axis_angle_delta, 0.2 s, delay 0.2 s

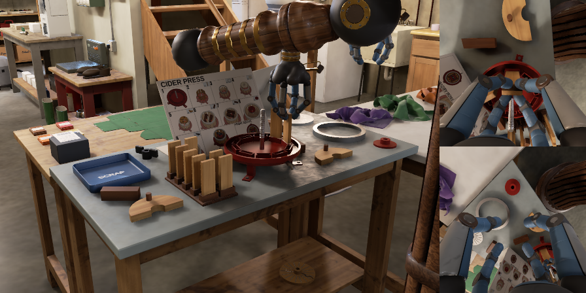R 497 -419 327, 0 0 -100, 0 100 0, 70, tips 0 -45 179, 44 0 179, 0 44 179, -44 0 179. L 555 -78 175, 0 0 -100, -91 -41 0, 20, tips 0 20 177, 17 4 176, -3 -20 177, -20 -4 177. Camera -432 1005 605, 73 -58 -35, -63 -78 -1

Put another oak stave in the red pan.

right position: 0.0 0.0 0.0; gripper: 7.0; thumb: 0.0 0.0 0.0; index: 0.0 0.0 0.1; middle: 0.0 0.0 0.1; ring: 0.0 0.0 0.1
left position: 0.0 0.1 2.7; gripper: 3.8; thumb: 0.0 0.9 0.1; index: 1.1 -0.3 0.1; middle: 0.3 -1.0 0.1; ring: -0.9 0.4 0.1
